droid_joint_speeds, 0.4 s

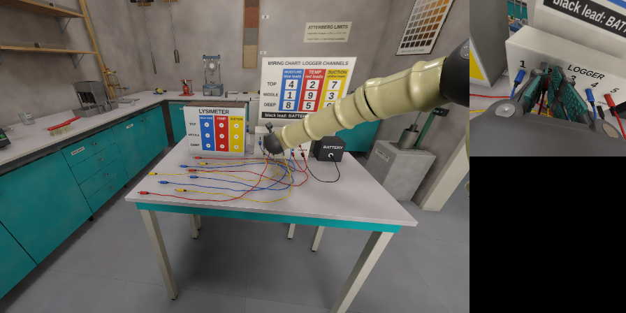R joints 133 15 33 97 37 41 122, 987 -84 969, 94 -1 -35, -1 -100 1, 12. Torso joints 442. Base. Camera 139 9 1319, 88 9 -47, 10 -99 0

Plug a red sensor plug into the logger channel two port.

[0.01, -0.02, -0.01, -0.01, 0.05, 0.00, -0.03, 1.00, 0.000, 0.000, 0.000, 0.000]
